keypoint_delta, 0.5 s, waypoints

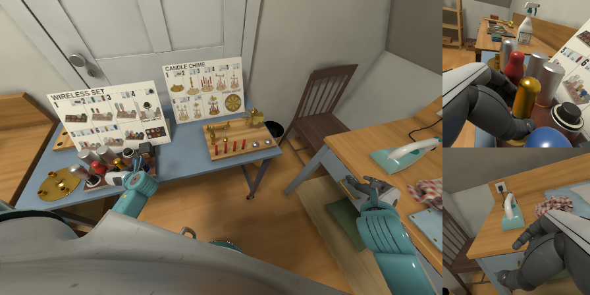R 442 448 212, 3 55 84, 100 0 -3, 25, tips 15 19 124, 15 75 126, 6 44 74. L -409 556 309, -32 60 74, 93 5 36, 32, tips 17 -23 124, 22 -70 126, 5 -70 125. Base. Camera 626, 0 80 60, 100 0 0

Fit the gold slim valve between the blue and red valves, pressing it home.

R500500500496500500505500500t500500500i500500500m500500500 L500496500490498497510502503t498493500i500505500m499507500 B500500500
